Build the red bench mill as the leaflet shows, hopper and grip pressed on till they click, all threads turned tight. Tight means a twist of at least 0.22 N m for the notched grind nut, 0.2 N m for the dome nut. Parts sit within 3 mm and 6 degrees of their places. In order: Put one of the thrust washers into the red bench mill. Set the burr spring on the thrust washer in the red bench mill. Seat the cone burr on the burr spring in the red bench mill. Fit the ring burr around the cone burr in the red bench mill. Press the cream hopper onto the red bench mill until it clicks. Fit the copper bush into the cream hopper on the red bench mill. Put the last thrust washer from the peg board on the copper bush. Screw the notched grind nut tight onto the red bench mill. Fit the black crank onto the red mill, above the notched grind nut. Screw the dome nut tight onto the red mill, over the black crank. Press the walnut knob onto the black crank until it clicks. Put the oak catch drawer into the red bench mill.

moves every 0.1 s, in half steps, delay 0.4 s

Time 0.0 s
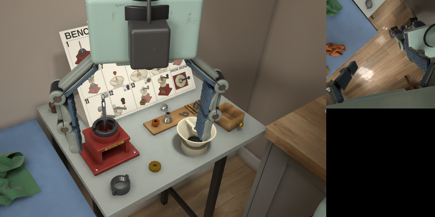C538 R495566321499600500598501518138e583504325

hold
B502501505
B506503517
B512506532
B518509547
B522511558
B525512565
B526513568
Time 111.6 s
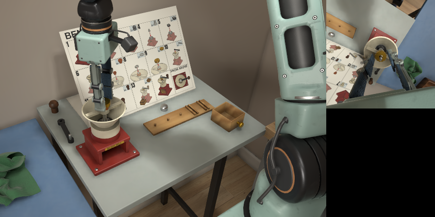C538 R468618414500600500478500402042e543517382

R482486509498438499500
R478488510498422499500
R476488509500412500500
R478488510500408500500
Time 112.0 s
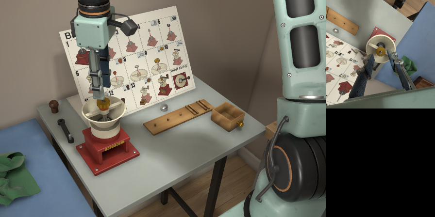C538 R467609414500600500488500401042e546517383

R478488510500412500500
R477488511500416500500
R480488508500428500500
R485492506498450499500
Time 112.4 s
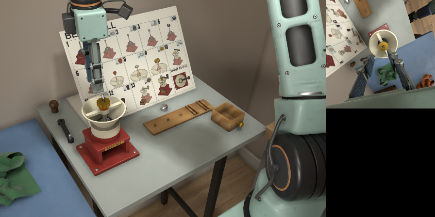C538 R462606416500600500547500412042e546522391

R492496504500472500500
hold
hold
hold
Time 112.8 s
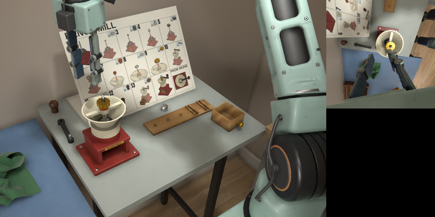C538 R458604418500600500588500452042e543528398

R501500503 B500500501
R505500504 B500500503
R506500506500502500500 B500500504
R508500509 B500500506
R510500514500504500500 B500500508
R512500515500504500500 B500500510
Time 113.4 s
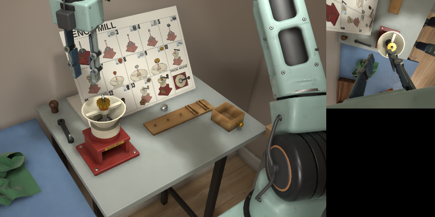C538 R457603418500600500591500459042e543530399

R515500518500504500500 B500500511
R516500521500506500500 B500500513
R519500522500508500500 B500500515
R521500523500506500500 B500500516
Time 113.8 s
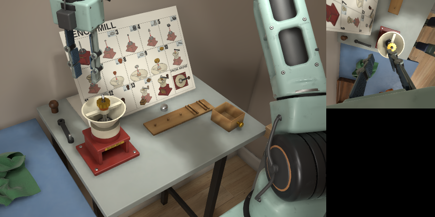C538 R457603419500600500591500459042e543529399

R522500526500506500500 B500500517
R523500529500508500500 B500500518
R524500530500508500500 B500500520
R526500531500508500500 B500500521
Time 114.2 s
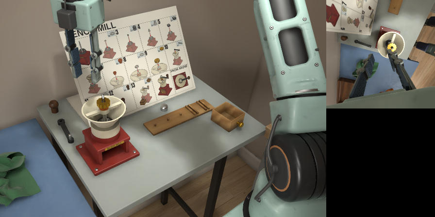C538 R458603419500600500591500459042e543529398

R529500533500510500500 B500500522
R530500535501510498500 B500500522
R529502535501510498500 B500500523
R529502536500510500500 B500500523
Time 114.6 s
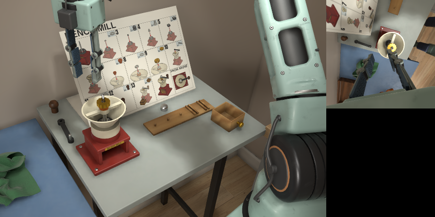C538 R458603419500600500591500459042e543529398

R531500535500510500500 B500500523
R530500536500510500500 B500500524
R529500536500510500500 B500500524
R530500535500508500500 B500500524
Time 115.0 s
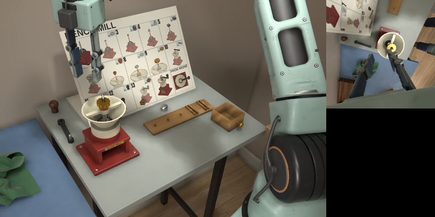C538 R458603419500600500591500459042e543529397

R529500536500508500500e517494499 B500500523
R530500535500510500500 B500500523
R527500534500510500500 B500500523
R528500533501510498500 B500500522
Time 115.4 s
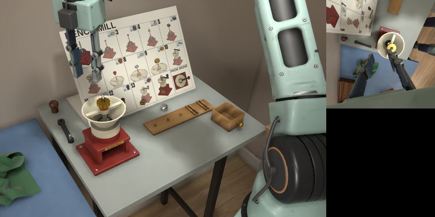C538 R458604419500600500591500458042e543528397

R526500532501508498500 B500500521
R525500530500508500500 B500500520
R524500527500508500500 B500500519
R524500528500508500500 B500500518
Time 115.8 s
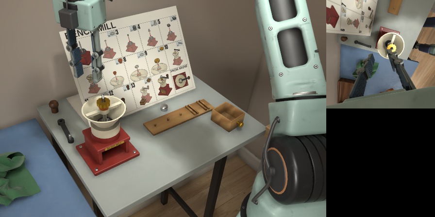C538 R458604419500600500591500458042e543528396

R520500525500506500500 B500500516
R520500523500506500500 B500500515
R518500522500506500500 B500500514
R516500518500504500500 B500500512
